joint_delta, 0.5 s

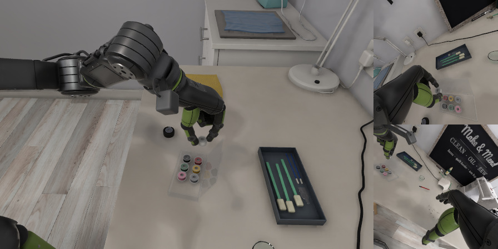R joints 111 30 -79 123 -100 100 -90, 398 -56 215, 0 0 -100, 100 0 0, 96, tips 15 -12 123, 21 106 124, 4 106 125, -13 107 122, -28 104 102. L joints 64 35 -43 99 34 -102 54, 579 238 113, 4 0 -100, -94 -33 -3, 7, tips 15 -30 125, 16 -61 126, 7 -44 68, -10 -41 61, -21 -40 55. Torso joints 252. Camera 544 -120 465, 0 75 -66, 100 1 2

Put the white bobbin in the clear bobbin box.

L442473466576465467583493t500494499i500506499m500500500r500500500l500500500
